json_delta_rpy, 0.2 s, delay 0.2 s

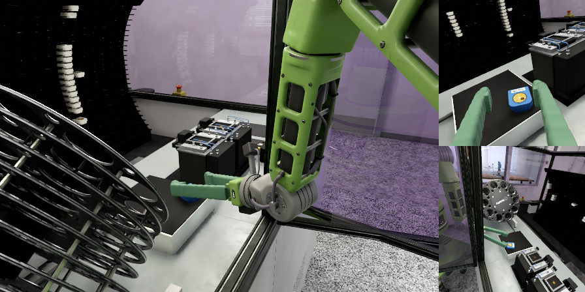R 808 56 127, 88 33 -35, 32 -94 -10, 81. Camera 101 229 547, 87 -30 -40, -33 -95 -1

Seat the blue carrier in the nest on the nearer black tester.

{"arm": {"position": {"x": -18.4, "y": 10.2, "z": 16.8}, "rotation": {"roll": 6.5, "pitch": 10.0, "yaw": -1.9}, "grip": 0.63}}
